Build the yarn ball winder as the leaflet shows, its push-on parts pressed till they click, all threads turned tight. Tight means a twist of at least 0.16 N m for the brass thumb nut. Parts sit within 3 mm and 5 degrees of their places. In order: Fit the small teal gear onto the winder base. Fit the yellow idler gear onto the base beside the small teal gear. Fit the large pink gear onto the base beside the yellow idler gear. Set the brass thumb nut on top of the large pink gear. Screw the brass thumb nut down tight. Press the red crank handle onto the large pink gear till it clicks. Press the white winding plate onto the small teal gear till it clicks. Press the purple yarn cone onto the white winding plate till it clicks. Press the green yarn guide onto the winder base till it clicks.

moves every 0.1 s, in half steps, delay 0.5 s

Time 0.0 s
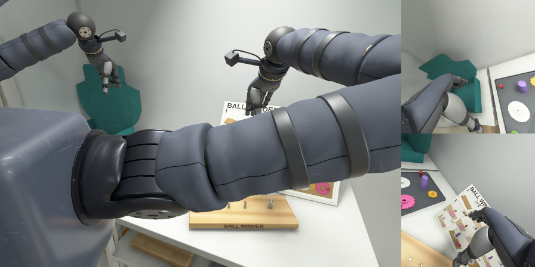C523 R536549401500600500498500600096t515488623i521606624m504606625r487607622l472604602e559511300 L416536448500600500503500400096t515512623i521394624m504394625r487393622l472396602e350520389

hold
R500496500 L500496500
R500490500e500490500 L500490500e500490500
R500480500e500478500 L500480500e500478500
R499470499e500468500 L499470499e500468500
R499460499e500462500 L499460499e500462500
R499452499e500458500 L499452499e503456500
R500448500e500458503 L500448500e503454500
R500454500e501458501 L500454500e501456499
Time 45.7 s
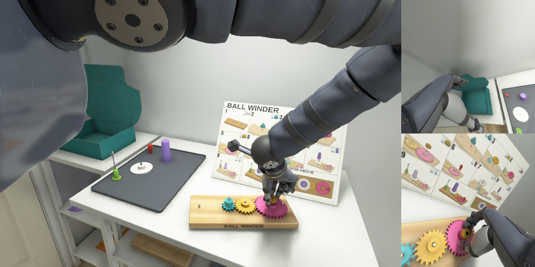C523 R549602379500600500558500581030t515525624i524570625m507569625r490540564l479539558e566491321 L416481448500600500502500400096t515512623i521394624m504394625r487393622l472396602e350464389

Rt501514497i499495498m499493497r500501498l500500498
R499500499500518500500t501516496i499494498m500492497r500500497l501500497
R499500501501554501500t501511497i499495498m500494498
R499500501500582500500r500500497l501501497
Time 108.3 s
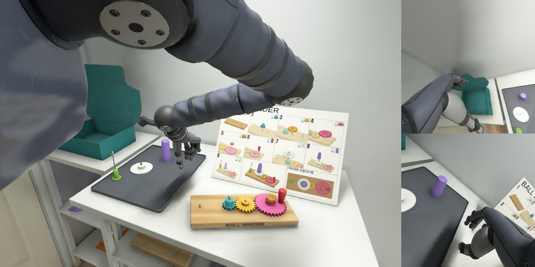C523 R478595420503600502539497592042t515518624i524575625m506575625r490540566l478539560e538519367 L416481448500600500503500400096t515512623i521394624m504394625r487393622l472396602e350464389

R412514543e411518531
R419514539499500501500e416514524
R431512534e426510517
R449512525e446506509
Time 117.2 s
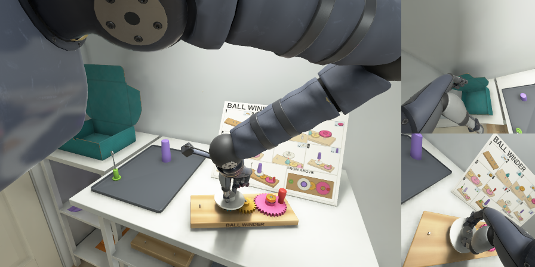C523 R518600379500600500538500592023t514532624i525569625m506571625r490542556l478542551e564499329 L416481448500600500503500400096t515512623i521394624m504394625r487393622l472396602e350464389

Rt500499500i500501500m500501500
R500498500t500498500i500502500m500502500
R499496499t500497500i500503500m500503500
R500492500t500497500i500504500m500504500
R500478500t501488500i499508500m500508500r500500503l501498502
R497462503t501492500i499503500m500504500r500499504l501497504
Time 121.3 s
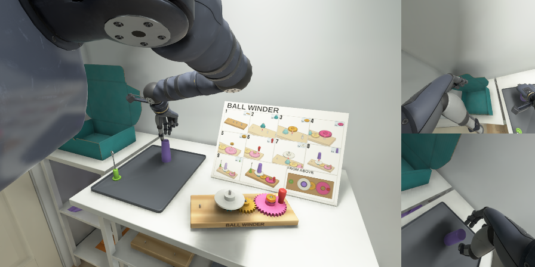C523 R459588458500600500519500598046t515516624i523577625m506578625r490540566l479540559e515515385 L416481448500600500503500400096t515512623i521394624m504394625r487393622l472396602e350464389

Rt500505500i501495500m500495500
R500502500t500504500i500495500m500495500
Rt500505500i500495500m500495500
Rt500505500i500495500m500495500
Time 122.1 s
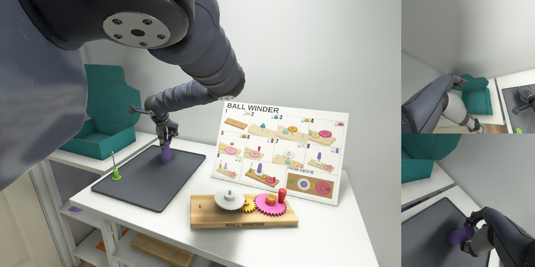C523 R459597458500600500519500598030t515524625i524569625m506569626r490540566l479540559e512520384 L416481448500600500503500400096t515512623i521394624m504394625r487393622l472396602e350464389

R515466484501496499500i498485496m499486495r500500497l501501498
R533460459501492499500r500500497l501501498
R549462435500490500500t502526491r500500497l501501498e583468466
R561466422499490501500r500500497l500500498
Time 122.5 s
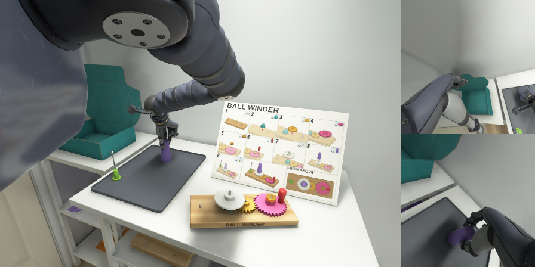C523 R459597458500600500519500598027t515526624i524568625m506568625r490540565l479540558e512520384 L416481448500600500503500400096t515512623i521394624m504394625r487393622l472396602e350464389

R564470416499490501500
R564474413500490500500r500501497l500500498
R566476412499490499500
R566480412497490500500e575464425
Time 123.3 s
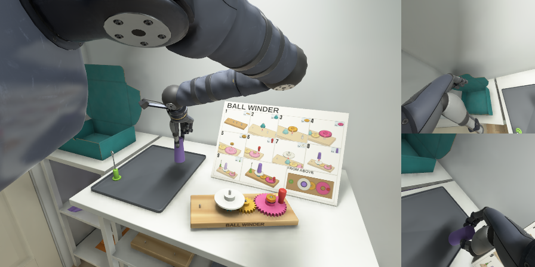C523 R478584433500600501507499600026t515527624i524567625m505568625r490541558l479541553e540511370 L416481448500600500502500400096t515512623i521394624m504394625r487393622l472396602e350464389

R564484413499490501500
R566486412500490500500
R564486413500490500500
R560488420499492501500
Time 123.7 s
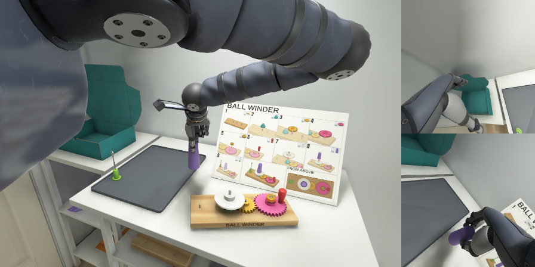C523 R492579414500600501500499600026t515527624i524567625m505568625r490542557l478542551e555503351 L416481448500600500502500400096t515512623i521394624m504394625r487393622l472396602e350464389

R554494428499492501500
R539500448
R525502468499498499500
R512502486
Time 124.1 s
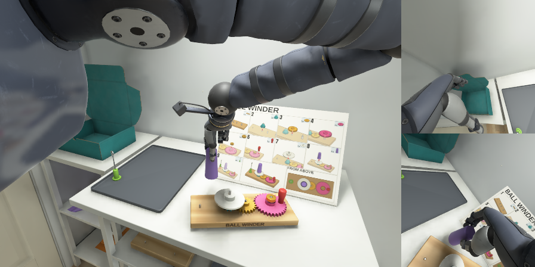C523 R507576394500600501492499600026t514527624i524567625m505568625r490543556l478542551e565492328 L416481448500600500502500400096t515512623i521394624m504394625r487393622l472396602e350464389

R504502496
hold
hold
hold
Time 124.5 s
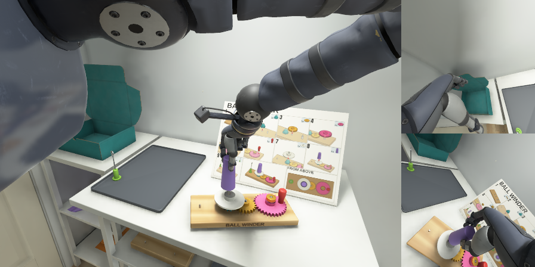C523 R518575380500600500487500599026t514527624i524567625m505568625r490543556l478542551e565480307 L416481448500600500503500400096t515512623i521394624m504394625r487393622l472396602e350464389

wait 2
R496506501
R496512501
R499514501
R500516500
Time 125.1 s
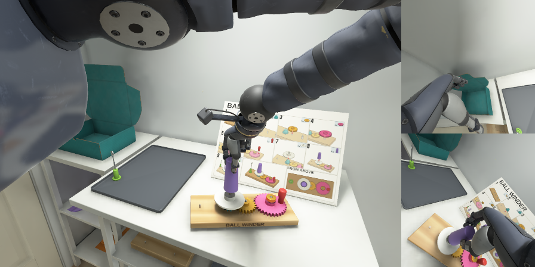C523 R519575379500600500487500599026t514527624i524567625m505568625r490543556l478542551e565479307 L416481448500600500503500400096t515512623i521394624m504394625r487393622l472396602e350464389

R500518500
R500516500
hold
R499502499
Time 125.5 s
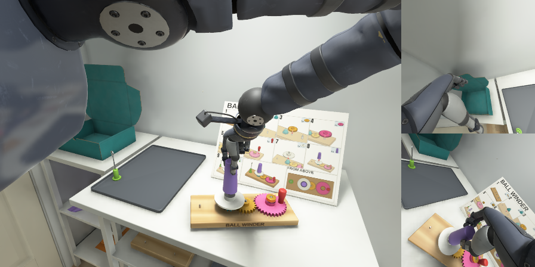C523 R518577380500600500487500599026t514527624i524567625m505568625r490543556l478542551e566480308 L416481448500600500503500400096t515512623i521394624m504394625r487393622l472396602e350464389

hold
hold
R500512500t503530489i497483495m500484494
R500522500t504532487i497482494m500483493
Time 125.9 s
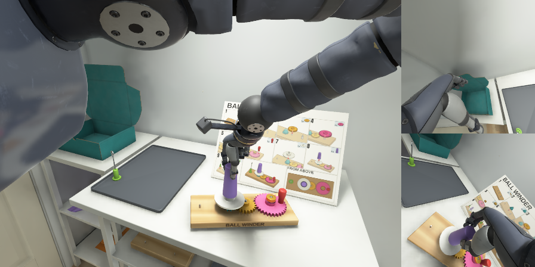C523 R518580380500600500487500599026t514527624i524567625m505568625r490543556l478542551e566482310 L416481448500600500503500400096t515512623i521394624m504394625r487393622l472396602e350464389

R501530499t504533487
R504532499
R503518497t505534487i498484495
R504506499
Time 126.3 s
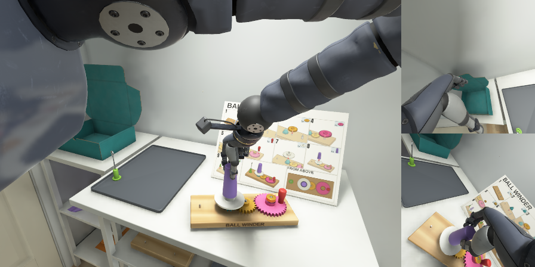C523 R518580380500600500487500599026t514527624i524567625m505568625r490543556l478542551e566482310 L416481448500600500503500400096t515512623i521394624m504394625r487393622l472396602e350464389

R503504500
hold
hold
hold
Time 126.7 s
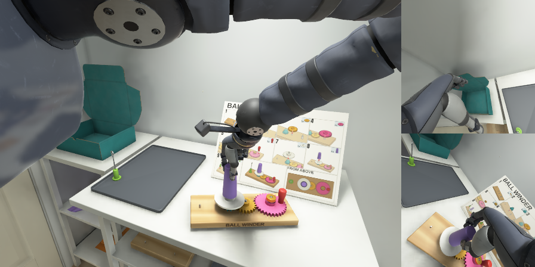C523 R518581380501600501487499599026t513526624i523566625m505567624r490543556l478542551e566483312 L415481447500600500502500400096t515512623i521394624m504394625r487393622l472396602e350464389

hold
hold
R503502500
R501498499
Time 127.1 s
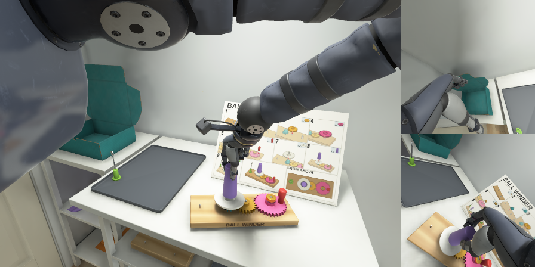C523 R518581380500600500487500599026t513526624i523566625m505567625r490543556l478542551e566483311 L416481448500600500503500400096t515512623i521394624m504394625r487393622l472396602e350464389

R500494500
R500492500
R500492500
hold
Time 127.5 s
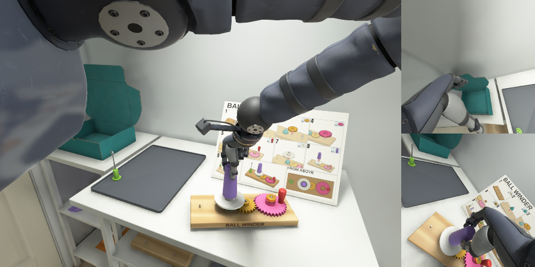C523 R518581380500600500487500599026t514526624i523567625m505567625r490543556l478542551e566482311 L416481448500600500503500400096t515512623i521394624m504394625r487393622l472396602e350464389

hold
hold
hold
R500502500500510500500
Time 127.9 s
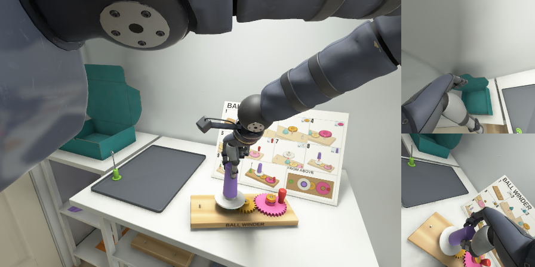C523 R518579380500600500487500599026t514526624i523567625m505567625r490543556l478542551e566482310 L416481448500600500503500400096t515512623i521394624m504394625r487393622l472396602e350464389

R500504500500522500500
R497506500500528500500
R499506499500526500500t503526491i499487496m500487495
R500502500500516500500t501509498i500496499m500496499
Rt500499500i500501500m500501500
Rt500498500i499502500m500502500
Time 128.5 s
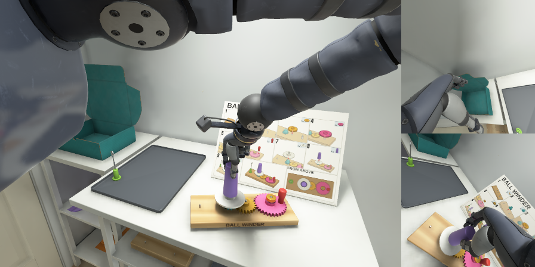C523 R518580380500600500490500600026t514526624i523567625m505567625r490543556l478542551e566482310 L416481448500600500503500400096t515512623i521394624m504394625r487393622l472396602e350464389

Rt500497500i499503500m500503500
R499496499t500497500i500504500m500504500
R499492499t501490500i500510500m500510500r500498503l500499501
R500476500t501492500i501507500m501507500r500497504l501498505
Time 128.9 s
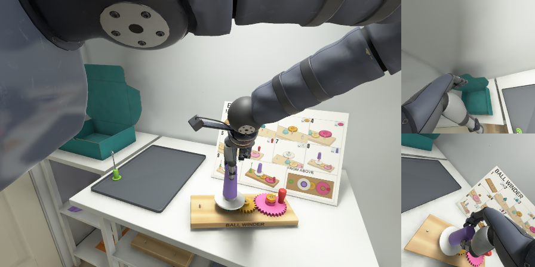C523 R518580380500600500508500600027t514526624i524567625m505568625r490543556l478542551e566484313 L416481448500600500503500400096t515512623i521394624m504394625r487393622l472396602e350464389

R499460501500498500500t502501500i501500500m501499500r500498510l501498508
R486456505500490500500t502514499i500493500m501492499r500499507l501499506e500492473
R470460512500480500500t501505500i500497500m500497500r500500505
R448472523500472500500t500503500i500499500m500499500l500500501
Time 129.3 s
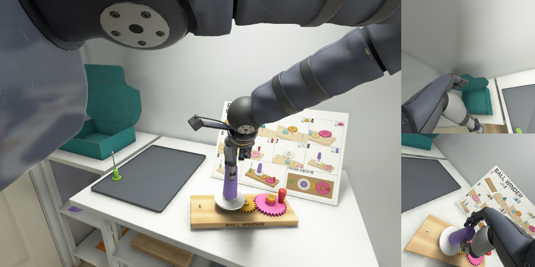C523 R518580380500600500508500600034t513522624i523571625m505571625r490543556l478542551e566484313 L416481448500600500503500400096t515512623i521394624m504394625r487393622l472396602e350464389

R428488534500466500500t501514497i499492499m500493498r500500499l500500499
R412498540500464500500t499500500i500498500m500498500r500500501l500500501
R406502543500464500500t500508498i500495499m500495499r500500499l500500499
R404504543500464500500t499492502i501503501m500502502r500500501l500500501
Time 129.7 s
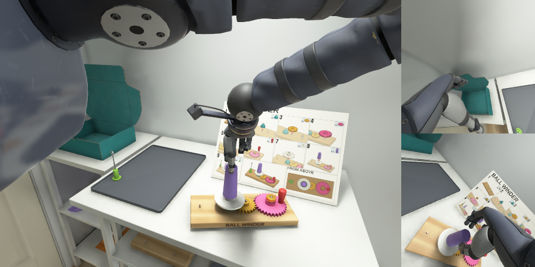C523 R517573380500600500505500600038t515521624i524574625m506574625r490540565l479539558e566482308 L416481448500600500503500400096t515512623i521394624m504394625r487393622l472396602e350464389

R401504543501464501500m500502501
R401506543501464501500
R401508543500464500500e458534605
R399508544500466500500e451524606
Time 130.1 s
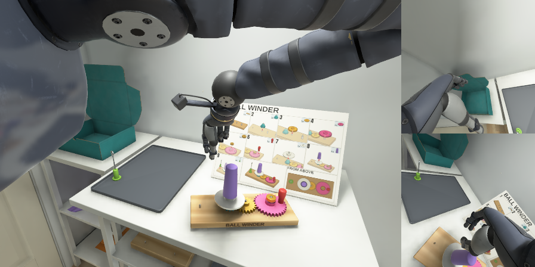C523 R502569387500600500481500598022t516531623i523568625m506568624r490540565l479539559e566487319 L416481448500600500503500400096t515512623i521394624m504394625r487393622l472396602e350464389

R401510546501466501500e442520600
R402512544501466501500
R401512543500468500500
R401512543500468500500
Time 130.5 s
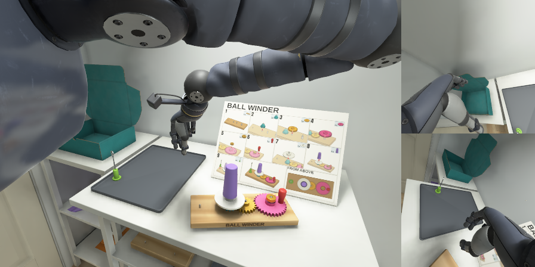C523 R480571396500600500454500589031t515524625i524570626m506570625r490540566l479539560e561497341 L416481448500600500503500400096t515512623i521394624m504394625r487393622l472396602e350464389

R401512543501466501500
R401514543501466501500e414496572
R404516543501466501500e407490567
R411516539501468501500
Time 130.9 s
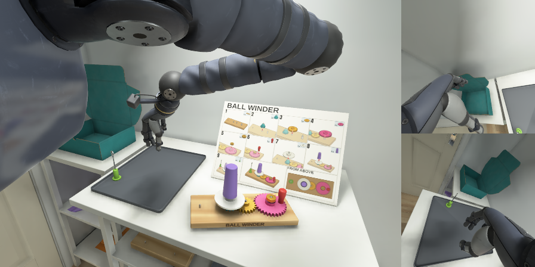C523 R458573406500600500432500573032t515524625i524571626m506571625r490540566l479539560e548502363 L416481448500600500503500400096t515512623i521394624m504394625r487393622l472396602e350464389

R422516534500472500500
R444514525500480500500
R465512516501490501500
R484508506
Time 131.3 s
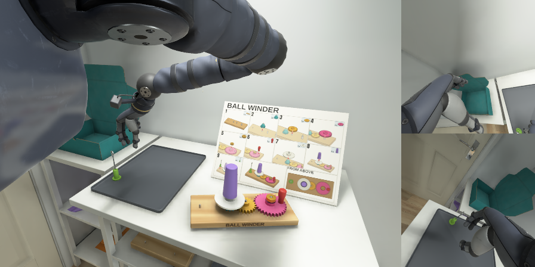C523 R433576417500600500414500551032t515524625i524571626m506571625r490540566l479539560e524503385 L416481448500600500503500400096t515512623i521394624m504394625r487393622l472396602e350464389

hold
hold
hold
hold
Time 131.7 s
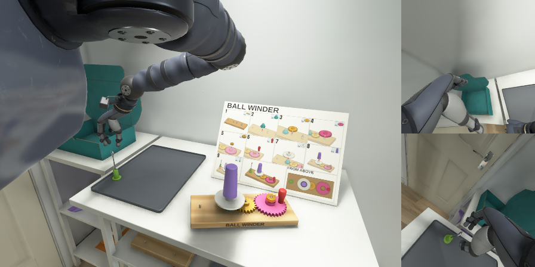C523 R418580423501600499406501535032t515524625i524571626m506571625r490540566l479539560e511503391 L415481448500600500503500400096t515512623i521394624m504394625r487393622l472396602e350464389

hold
hold
hold
R506518495
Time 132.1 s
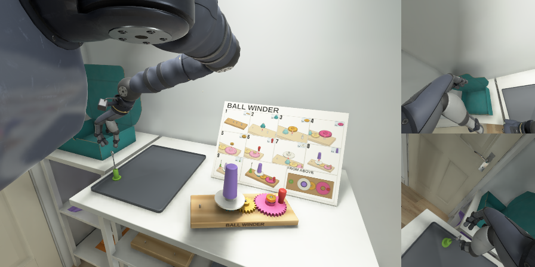C523 R416581424500600500406500534032t515524625i524571626m506571625r490540566l479539560e509504391 L416481448500600500502500400096t515512623i521394624m504394625r487393622l472396602e350464389

R509538489
R506552492
R503558497
R501562499e482528498
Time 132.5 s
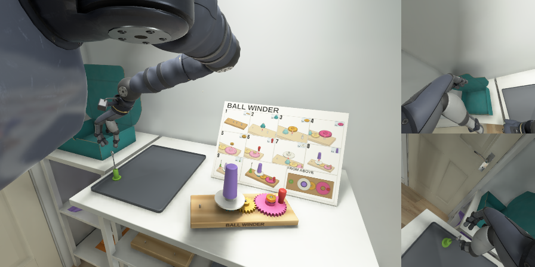C523 R416581424500600500406500534032t515524625i524571626m506571625r490540566l479539560e509504391 L416481448500600500503500400096t515512623i521394624m504394625r487393622l472396602e350464389

R500560500
R499556501
R500552500t500506500i500494500m500496500
R501538499t500507500i500493500m500495500
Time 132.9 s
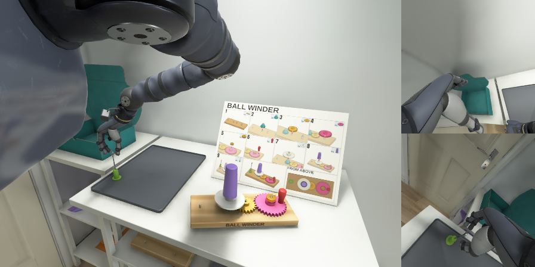C523 R418591423500600500406500534032t515524625i524571626m506571625r490540566l479539560e508510389 L416481448500600500503500400096t515512623i521394624m504394625r487393622l472396602e350464389

R501524499i500493500m500495500
R500512500t500505500i500493500m500495500
Rt500505500i500493500m500495500
Rt500505500i499493500m500495500
